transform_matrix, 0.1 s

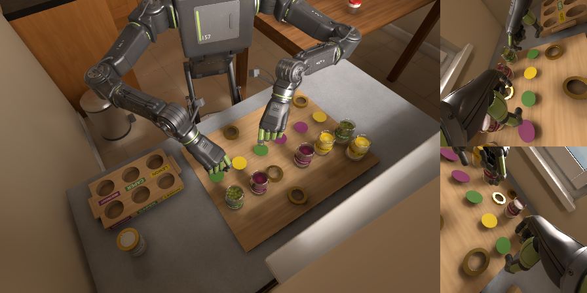R 574 -126 934, 0 0 -100, 67 74 0, 37, tips 15 11 113, 15 83 114, 6 43 74, -10 40 66, -22 39 60. L 517 62 955, 0 0 -100, -79 61 0, 36, tips 15 -11 113, 15 -82 115, 6 -43 74, -10 -40 66, -21 -39 60. Base. Camera 979 -170 1650, -55 9 -83, 22 97 -4
right matrix: -0.745 0.667 -0.001 0.574 0.667 0.745 0.000 -0.126 0.001 0.000 -1.000 0.934; gripper: 0.037; thumb: 0.015 0.011 0.113; index: 0.015 0.083 0.114; middle: 0.006 0.043 0.074; ring: -0.010 0.040 0.066; little: -0.022 0.039 0.060
left matrix: -0.609 -0.793 -0.003 0.517 -0.793 0.609 -0.002 0.062 0.004 0.001 -1.000 0.955; gripper: 0.036; thumb: 0.015 -0.011 0.113; index: 0.015 -0.082 0.115; middle: 0.006 -0.043 0.074; ring: -0.010 -0.040 0.066; little: -0.021 -0.039 0.060
base: 0.000 0.000 0.000

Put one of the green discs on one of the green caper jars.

right matrix: -0.751 0.661 0.002 0.579 0.661 0.751 0.000 -0.123 -0.002 0.002 -1.000 0.924; index: 0.014 0.083 0.115; middle: 0.006 0.043 0.075; ring: -0.010 0.040 0.065; little: -0.021 0.039 0.060
left matrix: -0.650 -0.760 -0.005 0.519 -0.760 0.650 -0.002 0.053 0.005 0.002 -1.000 0.926; gripper: 0.037; index: 0.014 -0.083 0.115; ring: -0.010 -0.041 0.066; little: -0.021 -0.038 0.060
